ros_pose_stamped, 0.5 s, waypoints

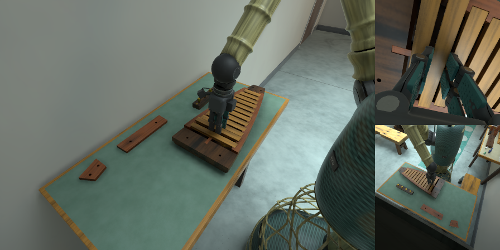R 549 -110 76, 1 -1 -100, -35 -94 1, 23. Base. Camera 492 467 587, 22 -71 -67, -96 -29 0
pose: {position: {x: 0.5486, y: -0.1105, z: 0.0755}, orientation: {x: 0.984, y: -0.177, z: 0.006, w: 0.004}}
gripper: {position: 0.0234}
base: {forward: 0.0000, left: 0.0000, turn_left: 0.000}

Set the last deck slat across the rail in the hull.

pose: {position: {x: 0.5492, y: -0.1102, z: 0.0729}, orientation: {x: 0.984, y: -0.177, z: 0.005, w: 0.004}}
gripper: {position: 0.0015}
base: {forward: 0.0001, left: 0.0001, turn_left: 0.000}
